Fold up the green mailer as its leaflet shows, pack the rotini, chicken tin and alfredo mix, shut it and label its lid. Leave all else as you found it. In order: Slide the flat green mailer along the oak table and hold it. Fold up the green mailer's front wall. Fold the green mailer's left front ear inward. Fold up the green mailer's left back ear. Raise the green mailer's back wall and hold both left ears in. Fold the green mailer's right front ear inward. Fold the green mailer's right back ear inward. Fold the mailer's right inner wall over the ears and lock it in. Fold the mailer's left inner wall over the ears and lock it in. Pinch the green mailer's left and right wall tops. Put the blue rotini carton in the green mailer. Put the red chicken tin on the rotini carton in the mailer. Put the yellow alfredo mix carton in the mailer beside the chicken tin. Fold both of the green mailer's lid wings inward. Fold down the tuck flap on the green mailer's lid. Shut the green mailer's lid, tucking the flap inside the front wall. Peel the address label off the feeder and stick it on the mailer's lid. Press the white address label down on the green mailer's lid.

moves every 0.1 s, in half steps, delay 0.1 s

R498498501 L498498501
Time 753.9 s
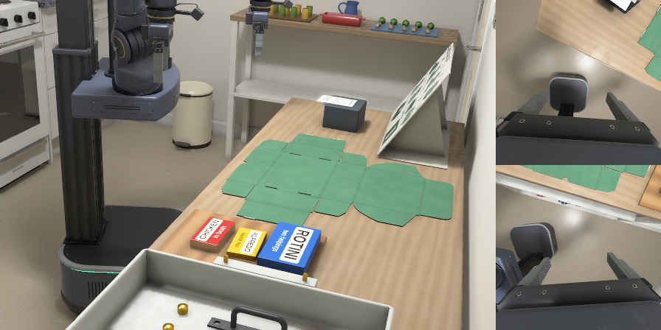C524 R451604608500600500501500400110e416522674 L514614729500600500502500400110e457531778

R498492501 L498492501
R497478502e500482500 L497480502e500482500
R498462504e500464500 L497462502e500464500
R498452504e500454500 L497452502e500454500
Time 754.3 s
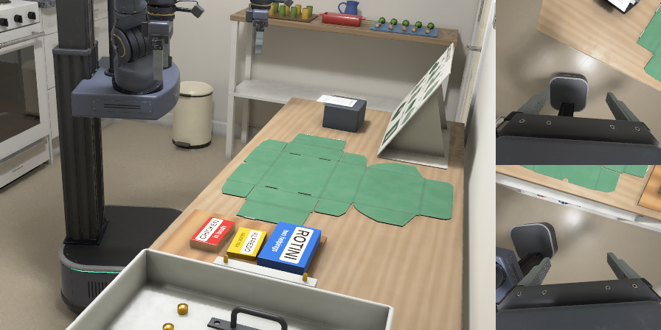C524 R451600608500600500501500400110e416521674 L513611729500600500502500400110e457530779

R497456502e502458499 L498456501e502458499
R498462501e503458498 L500464503e502460499
R498480501e503474498 L500480503e502476499
hold
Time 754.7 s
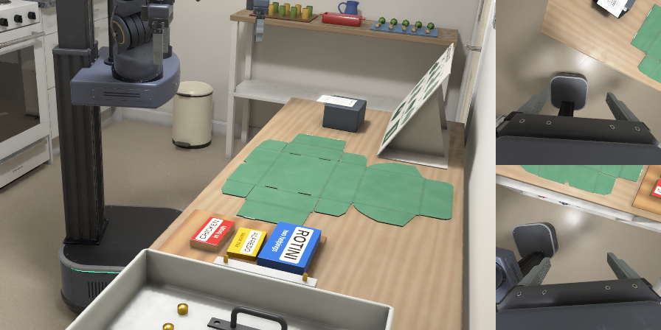C524 R451592608500600500501500400110e416512674 L514602729500600500502500400110e457521779

hold
hold
hold
hold
B501496498
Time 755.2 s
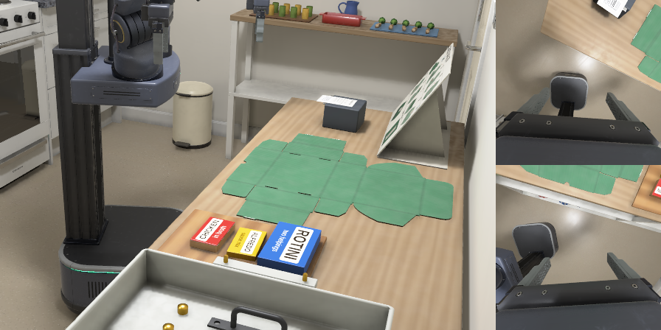C524 R451592608500600500501500400110e416511674 L514602729500600500502500400110e457520779

B502489495
B505479490
B507469486
B508461482
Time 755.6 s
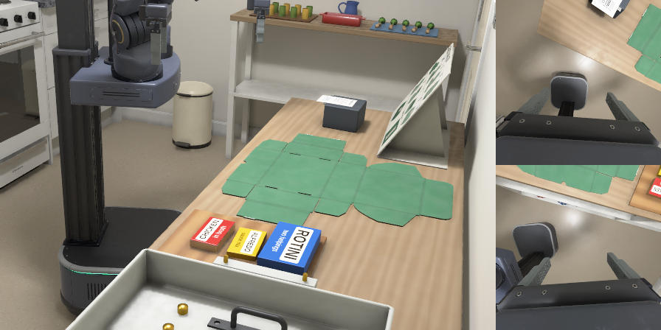C524 R450592604500600500500500400110e416511670 L514602724500600500500500400110e459520773

B509453479
B511445475
B512439472
B513435470
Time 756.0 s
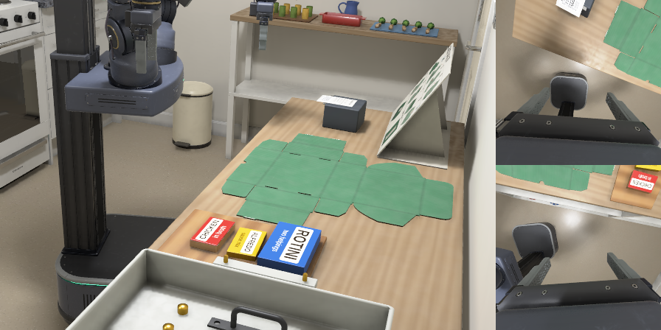C524 R445592582500600500494500400110e415511650 L516602698500600500494500400110e464520751

B514432468
B514430467
B513430467
B513431468
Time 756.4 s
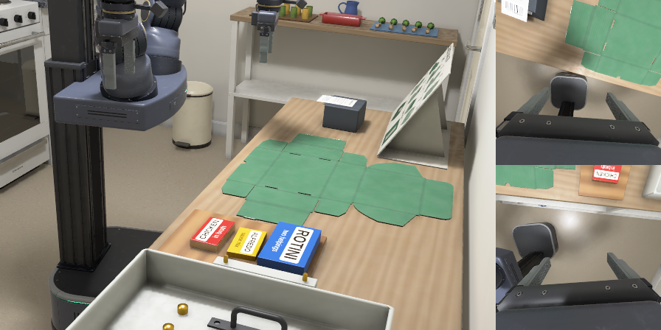C524 R435592550500600500485500401110e411511621 L517602659500600500485500401110e470520717

B513435470
L499498508 B513437471
B512443474
B510449477
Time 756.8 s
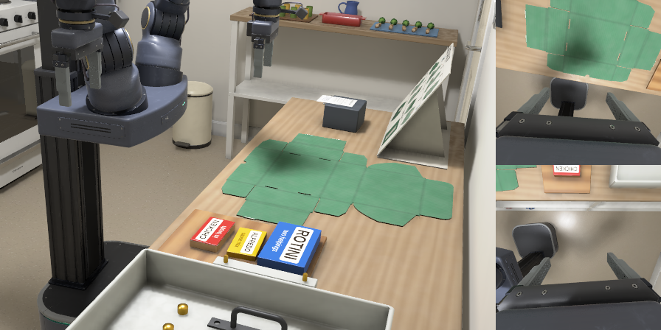C524 R422592520500600500476500403110e405511594 L514602622500600500476500403110e472520684

B508458481
B507467484
B506476488
B504484493
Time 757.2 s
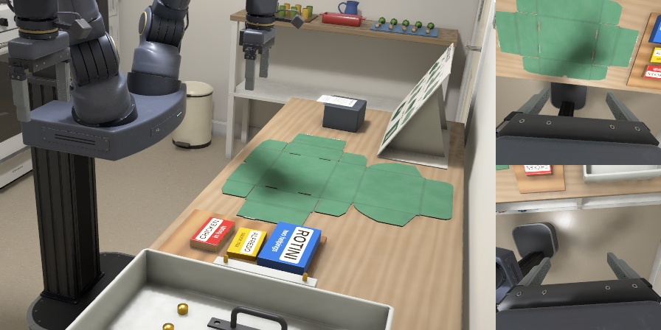C524 R413593502500600500471500404110e399511576 L510602598500600500471500404110e471520662

hold
hold
hold
hold
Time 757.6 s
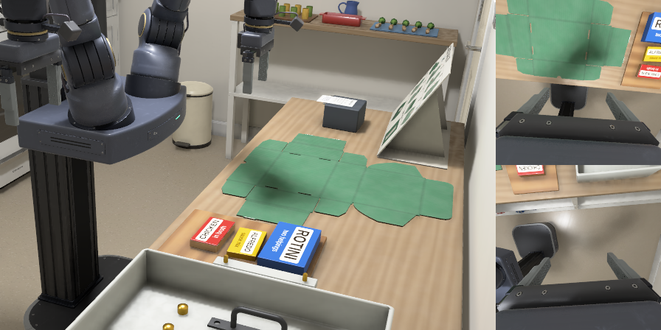C524 R411592497500600500469500405110e398511571 L509602592500600500469500405110e471520657

hold
hold
hold
R506500508 L497502510499504498460
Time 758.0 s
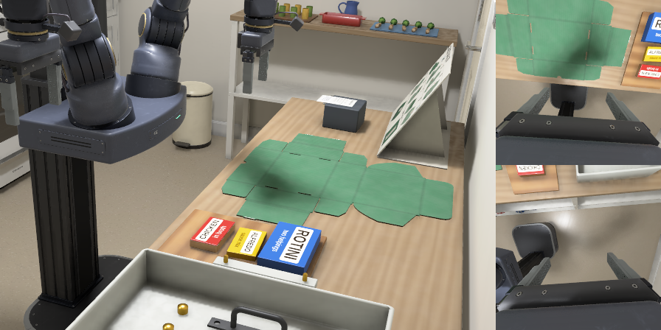C524 R411592497500600500469500405110e398511571 L509602591500600500469500405110e471520656

R542512531 L496524544495528491460
R581526559499500498500 L495548582492554483460
R608530578 L496562609489572476500
R620532587499500498500 L496566619488584471500
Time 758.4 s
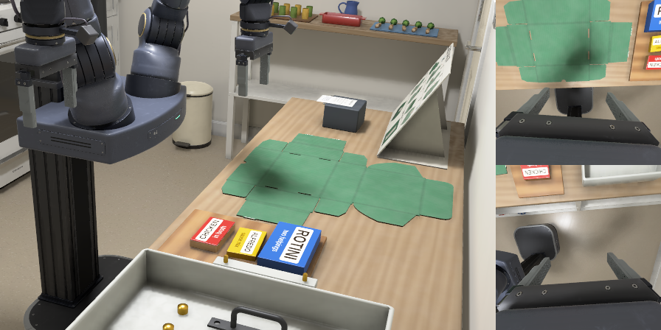C524 R419595503500600500469500405110e397510573 L508608599506600497452500413109e470516664

R628532591499500498500 L494568623488590471460
R633532594498500497500 L491570623488594471460
R639532598 L486570617488590471460
R643534600 L482572610489584473460
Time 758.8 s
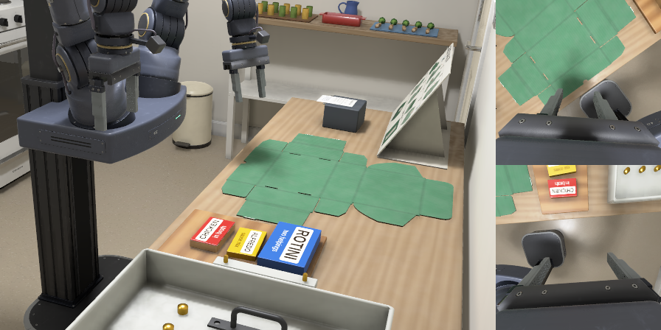C524 R445602521501600499469499405110e395511573 L507622624519596479410509458052e469512687

R645534600500502497500 L476576597492574476463
R644534598499502496500 L470576579494560482500
R638534593 L460576553499544488500
R630532589499500496500 L454574533504530492500e545520395
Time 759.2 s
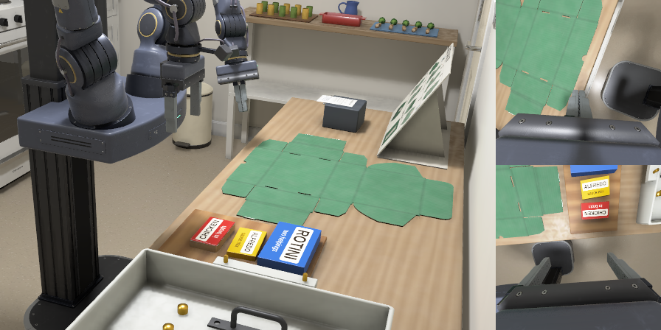C524 R475610542502600498469498405110e407514561 L503638645519591462403524509000e475515698

R606528572 L457562510515516491500e521520347
R575520551 L466548496527504489500e479518329
R559516540 L467542487535500486500e441524318
R554514537 L468540484536498487500e416532330
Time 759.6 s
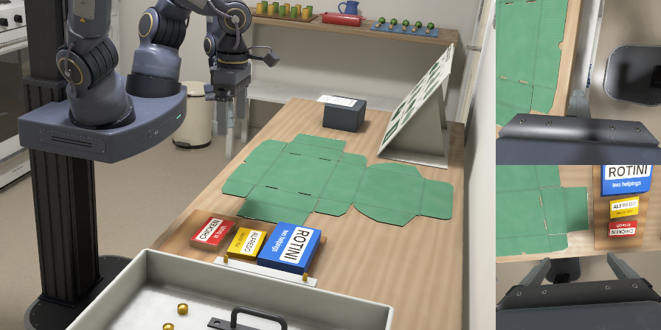C524 R498616558503600497469498405110e427519554 L494651648520593469407528525000e480519670

R556516540499500498500 L471536482533498487500e404538357
R578524556 L480522490521498491500e429528411
R603536572498500497500 L490508497
R611542578
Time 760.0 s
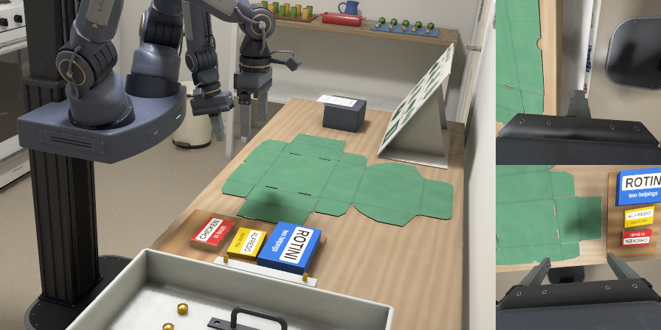C524 R511620567504600497469498405110e442524554 L489659645528596490410530531000e463526641

R602544573
R588546561e590560531
R577550554499500496500e580560532
R565552545
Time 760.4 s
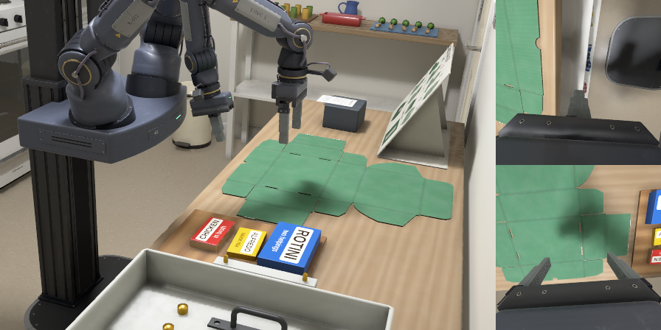C524 R533629582504600496468497405110e464535561 L489659645528596490409529530000e462526641

R550554535
R532558521
R516564511
R505574504
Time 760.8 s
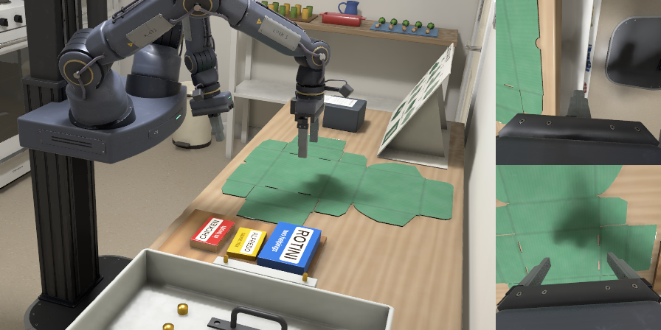C524 R544641589505600495468497405110e476546567 L489659645528596490409529530000e462526641

R501582502
R498558501
R497522500
hold
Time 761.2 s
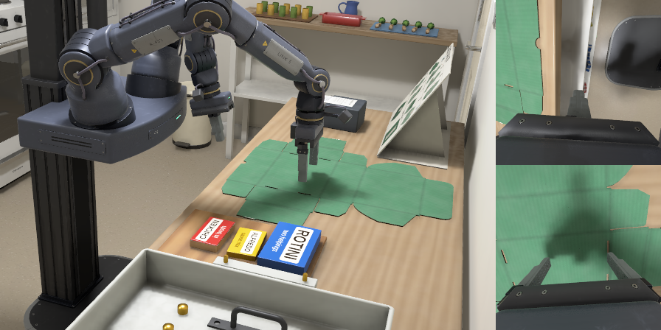C524 R545656590505600495468497405110e481554568 L489659645528596490409529530000e462526641

hold
R498498501
hold
hold
R497498502
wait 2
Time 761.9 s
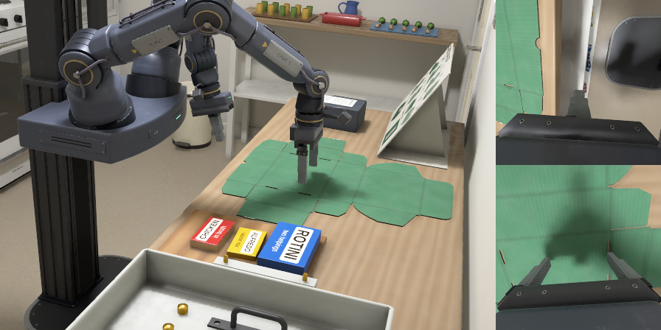C524 R545657590506600496468498405110e481554568 L489659645528596490409529530000e462526641

hold
R496516501
R493532501500502500500
R493534501
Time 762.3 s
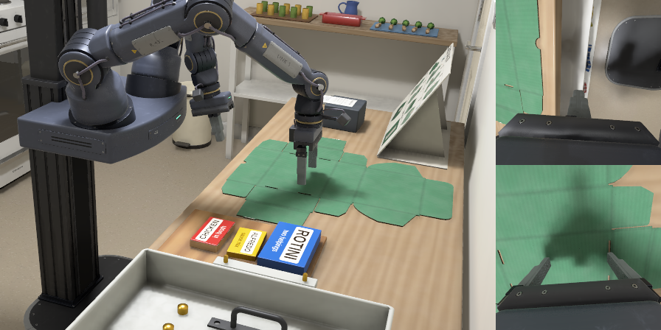C524 R544659590506600496468498405110e481554568 L489659645528596490409529530000e462526641

R496524501
R498518501
R496522501
R478522507e503506500
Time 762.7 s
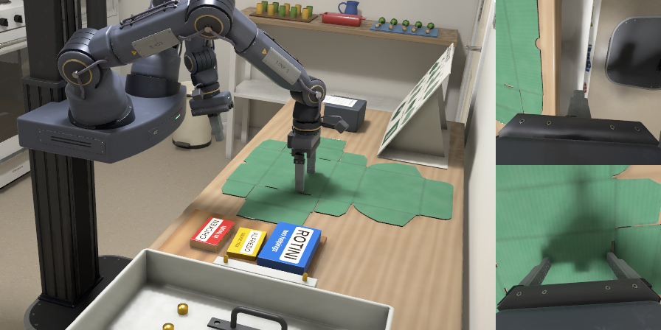C524 R544662590507600497468499405109e482556568 L488659645528596490409530530000e462526641

R457522513
R437522521
R427522523
R424522523
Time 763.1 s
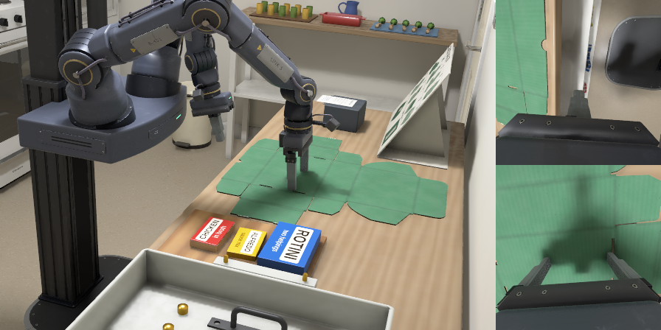C524 R538662592509600497467500406110e480553567 L489659645528596490409529530000e463526641

R426522522
R432522520
R442522517
R454522513
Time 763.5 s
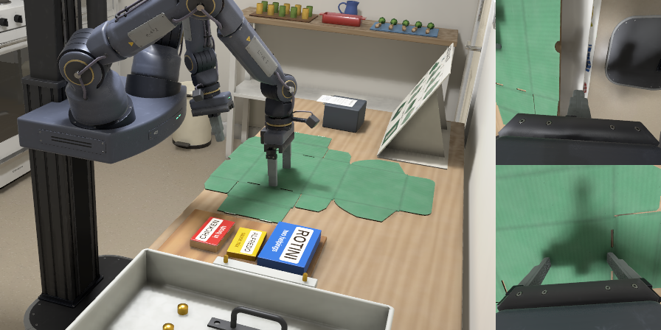C524 R527662596509600497466500406110e477546569 L489659645528596490409529530000e462526641

hold
hold
hold
R484506502
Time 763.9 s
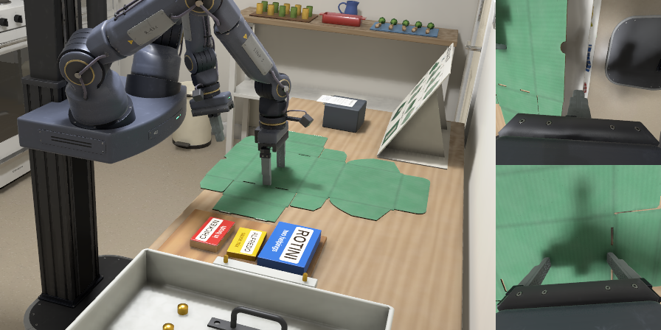C524 R524662597509600497466500406110e476545570 L489659645528596490409529530000e462526641

R486492501
R504490499
R524490499
R522502498
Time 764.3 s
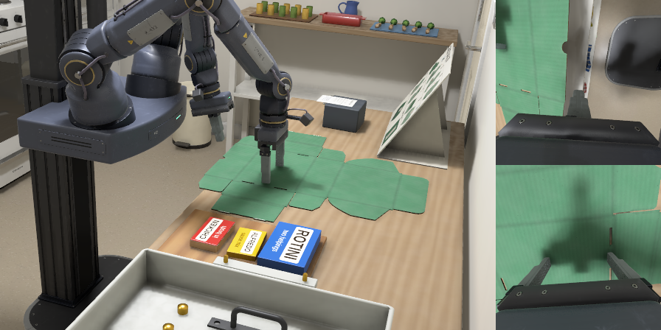C524 R524661597506600496467498406110e476544570 L489659645528596490409529530000e462526641

R507514499
R498520501
R497522500
R497524500
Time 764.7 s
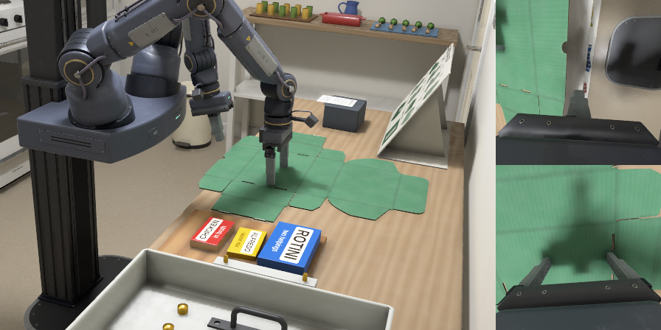C524 R526662597507600497468499405109e477546570 L488659645528596490409530530000e462526641

R497522500
hold
hold
L516532498496500485500
R497520502 L532560493492500473500
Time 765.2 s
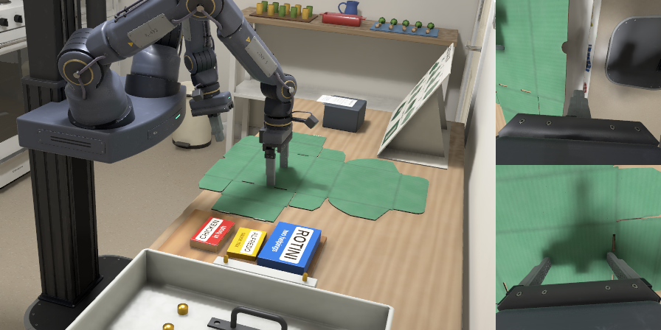C524 R526662597506600498468500405109e477547570 L488659645528596490409529530000e463526641

L537552492494502479500
L534522492495502491500
L524486494
L515460496
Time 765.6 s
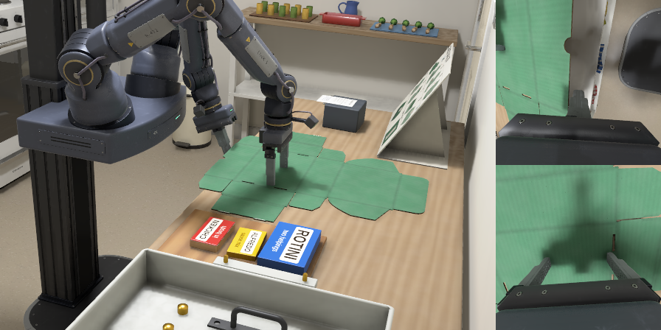C524 R526662597506600498468500405109e477547570 L495668643540591486414542530000e465541626

L521438494
L534430489
L551432481
L566444474
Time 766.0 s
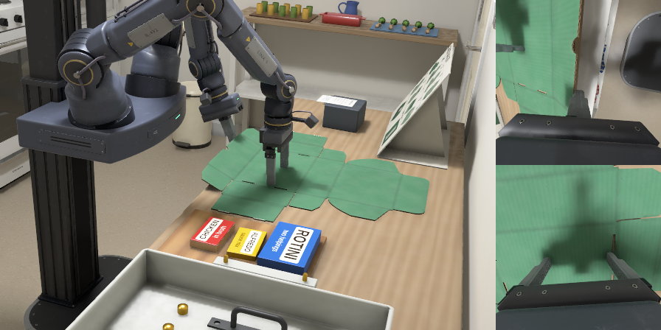C524 R527662597507600497467500405109e477547570 L499657642539591487414542530000e462528637

L578466470
L584488471
L582514472
L565532480501500502524
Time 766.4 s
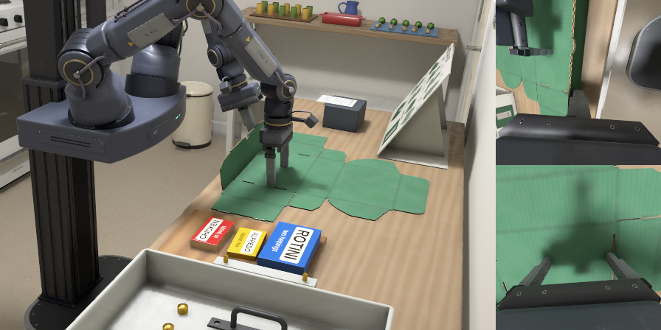C524 R527662597507600497467500406109e477547570 L514649637540591486414542530000e465522648

L505520506506500518500
L447500536512500531537
L427490556510500530500
L442496562507500519540
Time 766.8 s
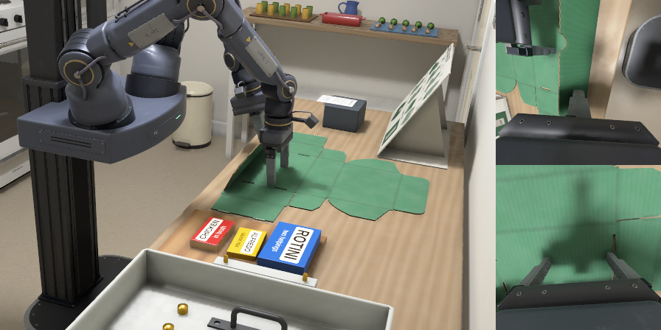C524 R527662597506600498467500406109e477547570 L516652637529595490410531531005e475523653

L467508576503498510531
L490516589
L520514575501500502500
L545512551
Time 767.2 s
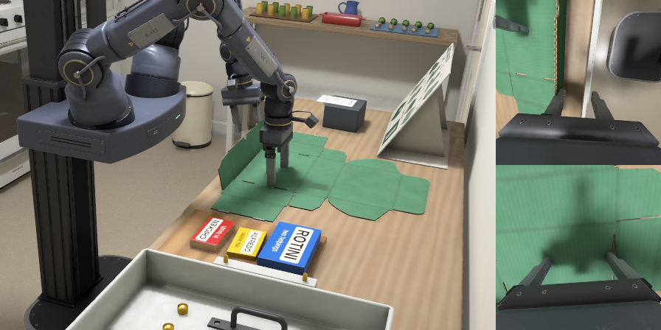C524 R527662597507600497467500406109e478547570 L508653649520598492408522532050e478520664

L560500502
L559496462502496503495
L537496426501498502500
L500496412
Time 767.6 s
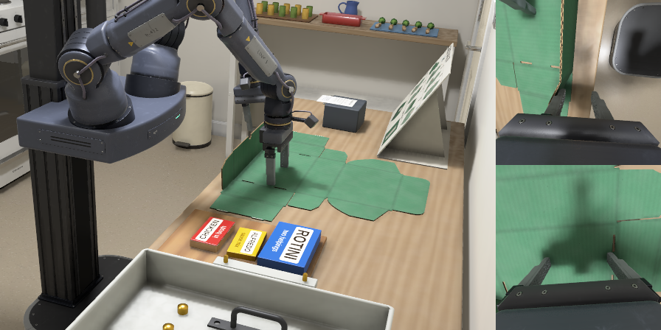C524 R527662597507600497467500406110e477547570 L516653656520598493408521532050e484522670

L473498410
L466500413500500500473
L468500449500500500500
L478500484499500498480
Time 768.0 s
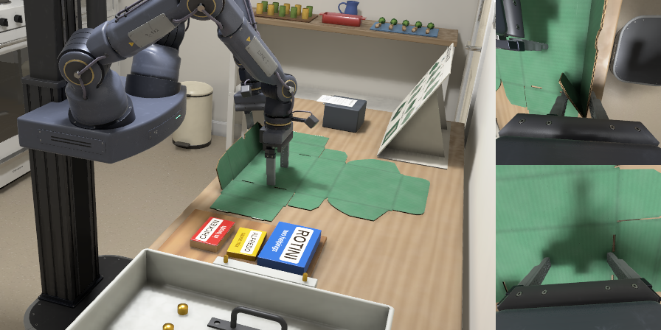C524 R527662597506600497467500406110e478547570 L516653637520598494407520532031e479523658

L487500503
L492500503500500500510
hold
L496500501
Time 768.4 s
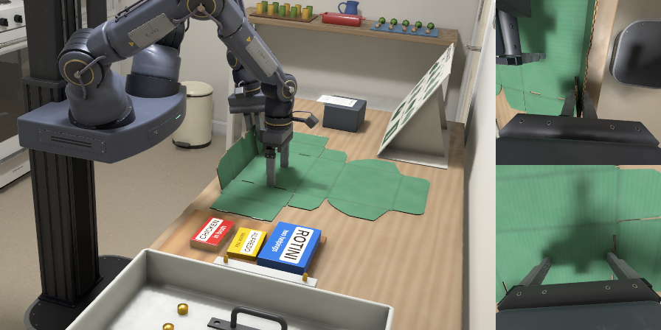C524 R527662597506600498467500406110e477547570 L513653635521598493408522531013e477523655

hold
hold
hold
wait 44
L498492501498500501519
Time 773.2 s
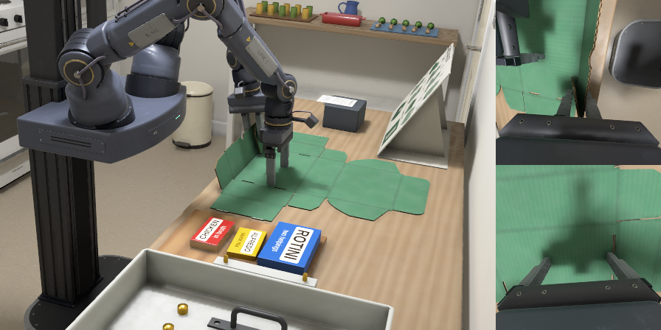C524 R527662597506600498467500406110e478547570 L513653634520598493407521531023e477523655

L495450506
L493408511500500500533e444446568
L507418515500492503500e456458561
L536454517499478506531e498488537
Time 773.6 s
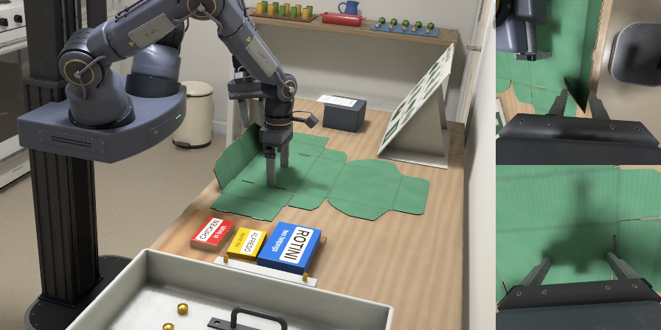C524 R527662597507600497467500406110e478547570 L512641636520598493407521531048e472517663

L587486518497452512500e545516509
L625498515496430518527e573538487
L639502509495416519500e583552474
L635504502495410519524
